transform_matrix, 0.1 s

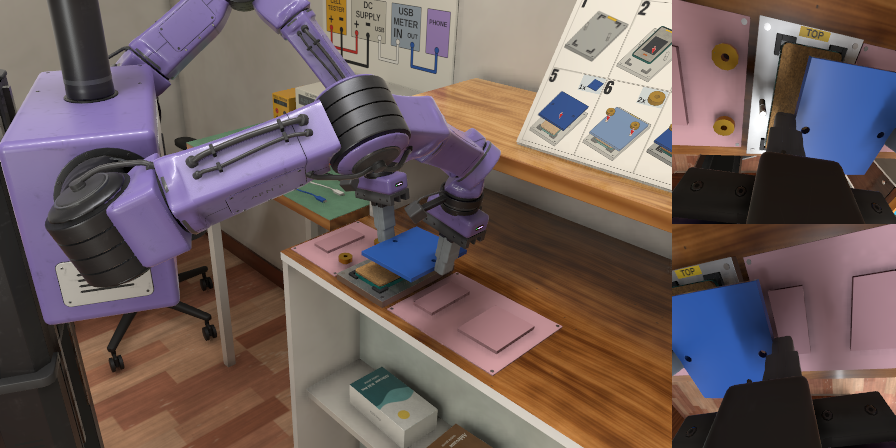R 569 -21 75, -7 15 -99, 42 -89 -16, 0. L 508 109 75, 8 -15 -99, 42 -89 17, 0. Base. Camera 154 -894 654, 22 86 -46, 97 -26 -2
right matrix: 0.907 0.415 -0.071 0.569 0.421 -0.895 0.148 -0.021 -0.002 -0.164 -0.987 0.075; gripper: 0.000
left matrix: 0.903 0.423 0.076 0.508 0.430 -0.890 -0.151 0.109 0.004 0.169 -0.986 0.075; gripper: 0.000
base: 0.000 0.000 0.000

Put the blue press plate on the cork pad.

right matrix: 0.907 0.414 -0.074 0.551 0.420 -0.893 0.159 0.015 0.000 -0.175 -0.985 0.073
left matrix: 0.903 0.424 0.075 0.491 0.431 -0.889 -0.154 0.140 0.001 0.172 -0.985 0.072
